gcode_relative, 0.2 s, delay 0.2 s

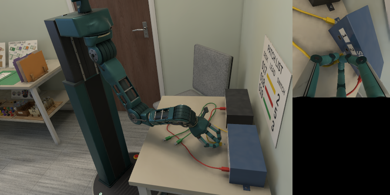R 605 90 47, 66 26 -71, 65 -67 35, 4, tips 0 -15 151, 2 1 145, -12 7 150. Base. Camera 868 -619 744, -58 64 -50, 79 60 -14

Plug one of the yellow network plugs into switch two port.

G91 G1 X1.4 Y0.2 Z0.8 A0.0 B0.0 C0.9 S0.0
M100 (middle) 0.9 -1.0 1.1
